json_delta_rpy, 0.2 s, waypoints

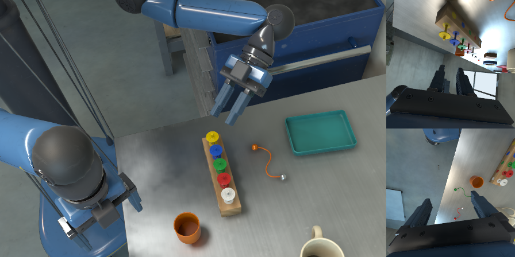R 569 -58 1070, 0 0 -100, 0 100 0, 94. L 501 262 1007, 16 -84 -51, 98 18 0, 30. Base. Camera 914 -74 1728, -49 30 -82, 64 76 -10

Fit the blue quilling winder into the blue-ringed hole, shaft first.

{"right": {"position": {"x": 0.3, "y": 0.0, "z": -0.2}}, "left": {"position": {"x": -0.4, "y": 4.2, "z": 9.6}, "rotation": {"roll": -0.2, "pitch": 0.0, "yaw": -0.2}}, "base": {"forward": 0.0, "left": 0.2, "turn_left": 0.0}}
